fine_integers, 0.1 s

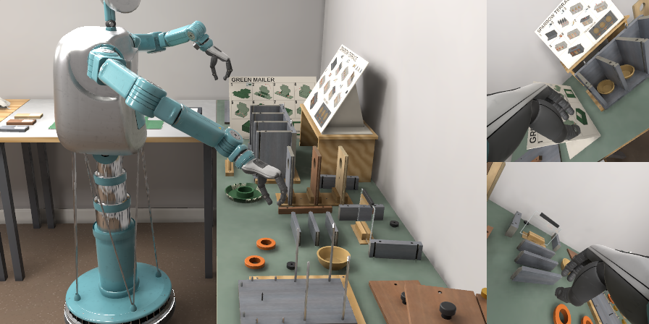R 569 -565 114, 23 -19 -95, 75 -59 30, 23, tips 15 28 124, 22 66 125, 4 66 125. L 458 309 302, 0 0 -100, -100 0 0, 22, tips 15 -28 125, 21 -65 126, 4 -65 126. Base. Camera 321 -1976 788, 10 93 -36, 99 -10 2
56859,-56464,11430,25719,12441,1876,2344,1514,2758,12399,2158,6584,12547,395,6620,12523,45828,30877,30225,-22213,22179,-24,2210,1481,-2816,12452,2063,-6539,12567,408,-6514,12556,0,0,0

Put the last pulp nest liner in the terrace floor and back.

56887,-56506,11370,25726,12448,1881,2356,1527,2822,12404,2155,6591,12546,397,6627,12521,45868,30829,30221,-22212,22173,0,2174,1484,-2751,12451,2060,-6500,12569,410,-6519,12553,700,-5731,265
